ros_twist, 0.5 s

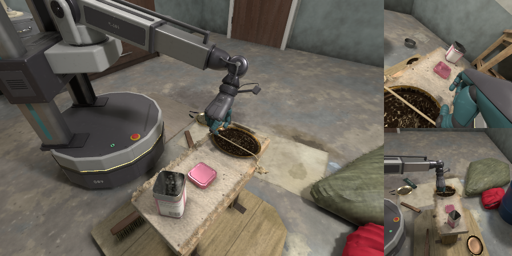R 569 -371 74, 3 -5 -100, -70 -72 1, 18, tips 17 21 105, 17 72 106, 7 36 87, -9 31 78, -19 32 71. Camera 452 -912 549, 2 77 -64, 100 -5 -2

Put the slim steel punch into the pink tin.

twist: {linear: {x: 0.079, y: 0.147, z: -0.028}, angular: {x: -0.05, y: -0.06, z: 0.00}}
gripper: {position: 0.008}
thumb: {thumb_x: 0.001, thumb_y: 0.006, thumb_z: 0.000}
index: {index_x: 0.000, index_y: -0.005, index_z: 0.000}
middle: {middle_x: 0.000, middle_y: 0.000, middle_z: 0.000}
ring: {ring_x: 0.000, ring_y: 0.000, ring_z: 0.000}
little: {little_x: 0.000, little_y: 0.000, little_z: 0.000}
